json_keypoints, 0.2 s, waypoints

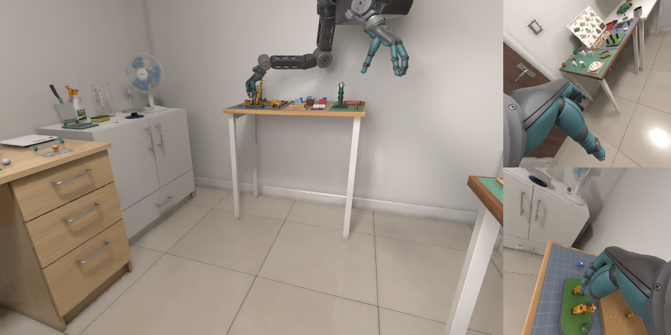R 380 -532 893, 0 1 -100, 40 -92 -1, 0, tips 16 39 125, 21 54 125, 6 44 74, -10 40 66. L 272 409 1039, 7 -4 -100, 27 -96 6, 96, tips 15 12 123, 21 -106 124, 4 -106 125, -13 -107 122. Base. Camera 970 1143 1063, -30 -89 -34, -94 34 -3
{"right": {"points": [379.2, -533.0, 1012.7, 375.6, -522.7, 892.8, 383.6, -541.0, 892.6], "thumb": [15.7, 38.7, 124.6], "index": [20.9, 53.6, 125.1], "middle": [6.1, 43.6, 74.0], "ring": [-9.8, 40.4, 65.7]}, "left": {"points": [263.0, 414.2, 1158.5, 287.6, 353.6, 1042.4, 256.0, 465.1, 1035.6], "thumb": [15.0, 12.0, 123.1], "index": [21.1, -105.6, 124.2], "middle": [4.0, -106.2, 125.3], "ring": [-12.6, -106.9, 121.5]}, "base": [0.0, 0.0, 0.000]}

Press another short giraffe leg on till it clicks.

{"right": {"points": [366.9, -546.9, 1013.7, 363.4, -536.5, 893.7, 371.5, -554.9, 893.6], "thumb": [14.7, 37.8, 124.6], "index": [20.9, 54.3, 125.2], "middle": [6.1, 43.7, 73.8], "ring": [-9.8, 40.4, 65.4]}, "left": {"points": [262.9, 413.8, 1158.4, 287.5, 353.3, 1042.2, 256.0, 464.7, 1035.4]}, "base": [0.0, -0.3, 0.001]}
